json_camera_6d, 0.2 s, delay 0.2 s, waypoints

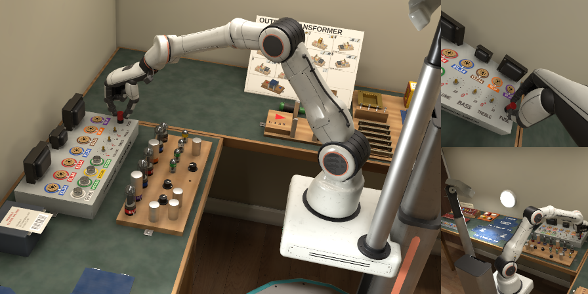R -334 -116 1930, -13 81 58, -96 -25 12, 4, tips 20 48 176, 23 85 178, 9 62 94, -14 58 84, -31 59 75. Base. Camera 1152, 9 -81 -58
{"arm": {"position": [-0.334, -0.116, 1.930], "rotation": [-0.242, 0.537, -0.808, -0.961, -0.247, 0.124], "gripper": 0.004, "thumb": [0.020, 0.048, 0.176], "index": [0.023, 0.085, 0.178], "middle": [0.009, 0.062, 0.094], "ring": [-0.014, 0.058, 0.084], "little": [-0.031, 0.059, 0.075]}, "base": [0.000, 0.000, 0.000]}

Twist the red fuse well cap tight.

{"arm": {"position": [-0.334, -0.116, 1.929], "rotation": [-0.503, 0.462, -0.730, -0.855, -0.391, 0.342], "gripper": 0.000, "thumb": [0.023, 0.061, 0.173], "index": [0.025, 0.070, 0.173], "middle": [0.009, 0.063, 0.090], "ring": [-0.014, 0.060, 0.080], "little": [-0.030, 0.059, 0.073]}, "base": [0.000, 0.000, 0.000]}
